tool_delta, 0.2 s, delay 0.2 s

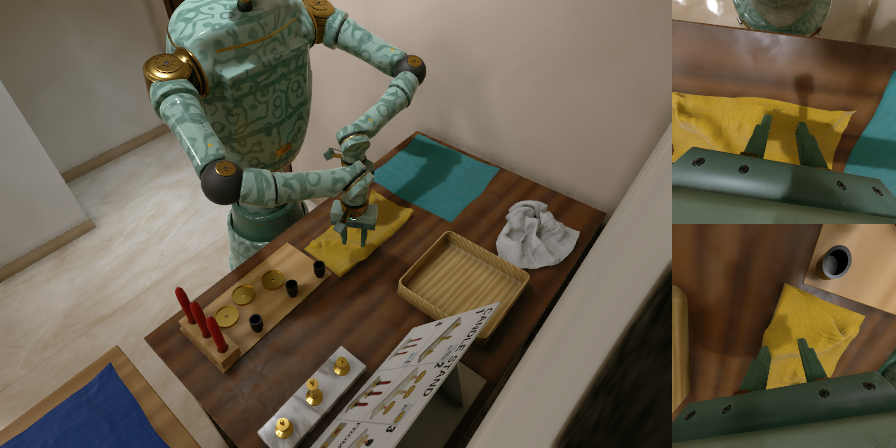R 28 831 741, 0 100 2, -98 0 20, 38. L 36 843 911, 3 100 -2, 76 -1 66, 35. Base. Camera 897, -2 72 69, 100 2 0

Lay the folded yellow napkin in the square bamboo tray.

R485478505500500465500 L498486503500499495503 B500500500
